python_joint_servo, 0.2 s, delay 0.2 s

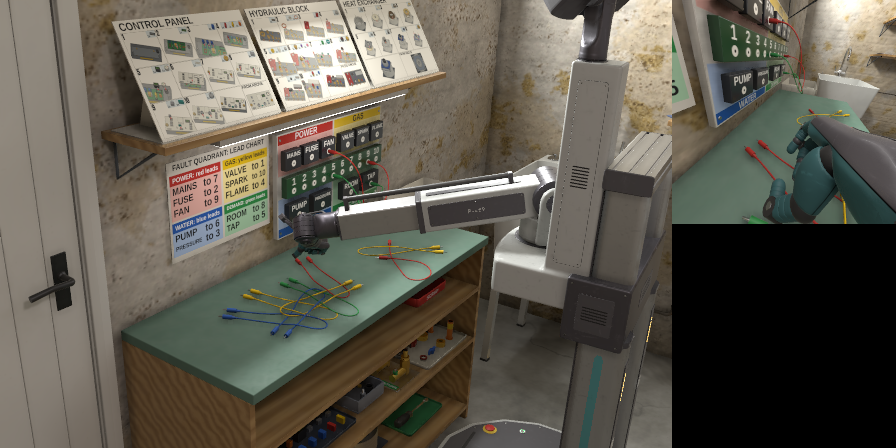R joints -27 78 200 -53 -85 143, 740 157 98, 51 -17 -84, -15 -98 11, 20, tips 17 21 105, 17 75 105, 7 36 87, -8 31 78, -19 33 70. Torso joints 688. Base. Camera -435 1900 1027, 48 -79 -37, -85 -53 2
arm.servo_j([-0.469, 1.362, 0.200, -0.921, -1.491, 2.494])
arm.gripper.move(0.020)
arm.move_thumb(0.017, 0.021, 0.105)
arm.move_index(0.017, 0.075, 0.105)
arm.move_middle(0.007, 0.036, 0.087)
arm.move_ring(-0.008, 0.031, 0.078)
arm.move_little(-0.019, 0.033, 0.070)
torso.move(0.688)
base.move(0.000, 0.000, 0.000)

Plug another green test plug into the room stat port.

arm.servo_j([-0.537, 1.315, 0.221, -0.814, -1.445, 2.591])
arm.move_index(0.017, 0.076, 0.105)
arm.move_middle(0.007, 0.036, 0.086)
arm.move_little(-0.018, 0.033, 0.071)
